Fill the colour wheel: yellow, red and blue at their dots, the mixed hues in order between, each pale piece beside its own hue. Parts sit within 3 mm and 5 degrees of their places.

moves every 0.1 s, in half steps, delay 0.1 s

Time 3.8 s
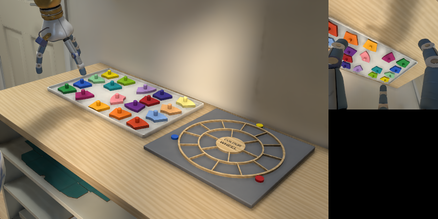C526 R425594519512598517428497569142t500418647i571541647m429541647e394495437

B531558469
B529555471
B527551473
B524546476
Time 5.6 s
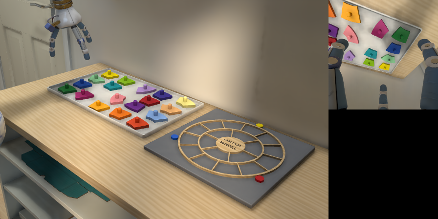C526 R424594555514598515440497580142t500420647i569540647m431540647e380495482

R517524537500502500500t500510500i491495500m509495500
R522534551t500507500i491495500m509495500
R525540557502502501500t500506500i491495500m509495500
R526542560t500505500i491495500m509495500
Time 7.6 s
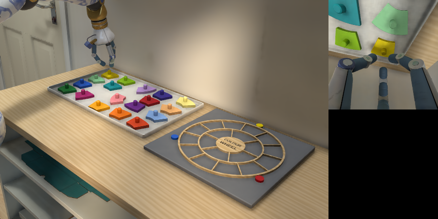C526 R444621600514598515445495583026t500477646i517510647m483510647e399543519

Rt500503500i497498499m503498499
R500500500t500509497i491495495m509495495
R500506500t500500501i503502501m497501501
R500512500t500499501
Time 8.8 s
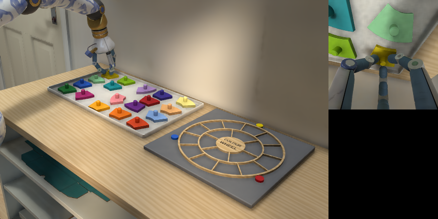C526 R444629600514598515445495584020t500482646i516509646m485509647e399546520

Rt500504500i496498500
Rt500502499i497498499m504497498
Rt500509496i489493494m512493493
R500498500t500512494i485491491m516491490
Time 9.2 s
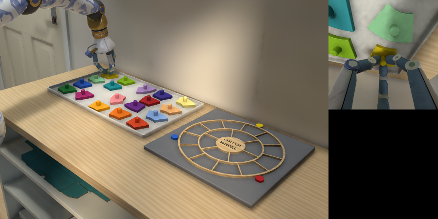C526 R444629600514598515445495584012t500486646i512507646m489507647e399546520

R500488500t500510495i487493492m514492492
R501474498m512493493
R509452491i489494493
R521436479500502500500t500509496i489494494
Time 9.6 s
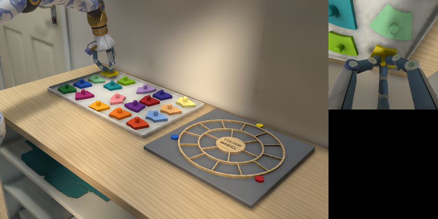C526 R444625599514598515445495583009t500487646i511506645m490506646e399545520

R546448456t500508496m511493494
R572472435503502499500
R589490419503502499500
R595496411501502498500i490494494
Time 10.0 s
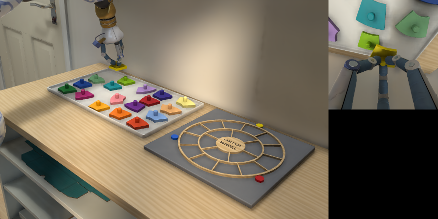C526 R456616589515597517446494584009t500487646i511506645m490506646e403536513

R599498408501502498500
R599500408501502498500
R599500408501502498500
R597500412501504498500m510494494
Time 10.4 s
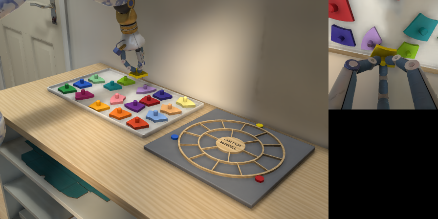C526 R478616569516597517447493585009t500487646i511506645m490506646e413532502

R586500420
R574500431501502498500
R549498455
R525500477
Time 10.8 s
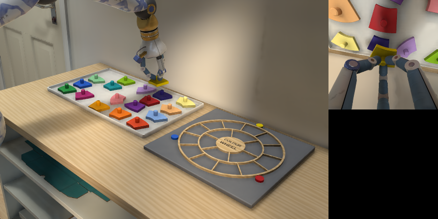C526 R496616552517597518449493586009t500487646i511506645m490506646e422534493

R508500493
hold
hold
hold
B500498500
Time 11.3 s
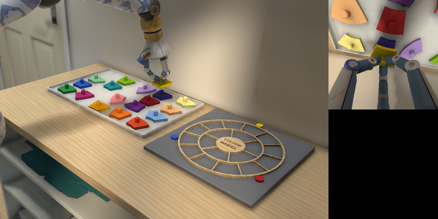C526 R498616551518597518449493586009t500487646i511506645m490506646e424535491

B500493500
B500485500
B500477501
B500469501
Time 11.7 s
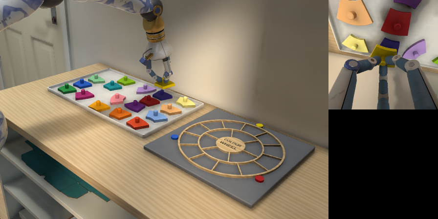C526 R501616548518597518449494586009t500487646i511506645m490506646e426535489

R501500498 B501463501
B501456501
B500451501
B500447501
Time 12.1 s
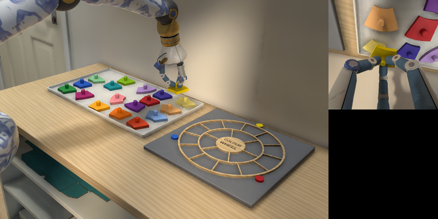C526 R513616537518597518449494586009t500487646i511506645m490506646e438535479

B501444501
B501441501
B500440501
B500440501
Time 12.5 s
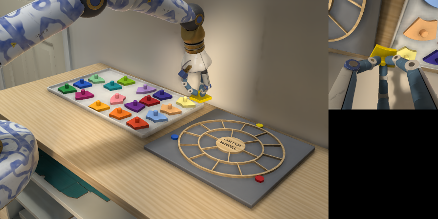C526 R531616520518597518448493585009t500487646i511506645m490506646e455535463

B501441501
B501444501
B500447501
B500451501
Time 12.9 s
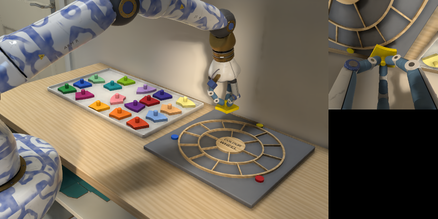C526 R549616504517597518448493585009t500487646i511506645m490506646e474535445

B501455501
B501461501
B500468501
B500475500
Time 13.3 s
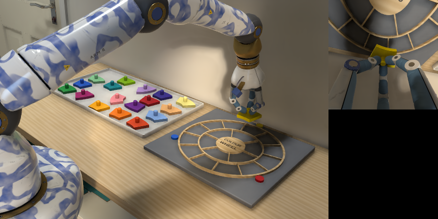C526 R563616492517597518448493585009t500487646i511506645m490506646e489535432

B500483500
B500491500
hold
hold
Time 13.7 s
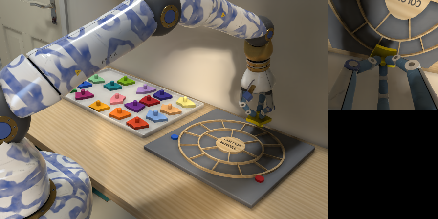C526 R568616487517597518448493585009t500487646i511506645m490506646e494535427

hold
hold
R497504505
R495510511
R496518513498498499500
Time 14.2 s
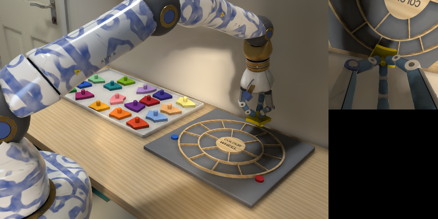C526 R567616488517597518448493585009t500487646i511506645m490506646e494535427

R497524512
R496528507
R497524501501500498500
R498512499
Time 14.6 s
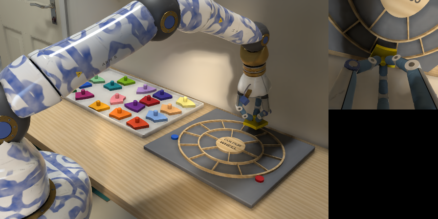C526 R566621490518597518447494585009t500487646i511506645m490506646e495538429

R500502500i491493495m509494495
R500500500
hold
R500500500
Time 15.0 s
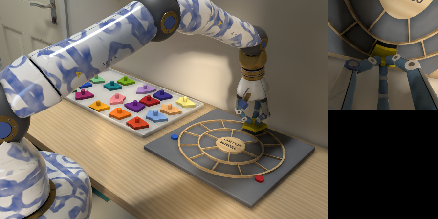C526 R566623490518597518447494585009t500487646i511506646m490506646e495538429

R500504500499500502500
R501510498i491494494
R497512496501502503500
R495512496498502504500t500506497i493496496m506495496
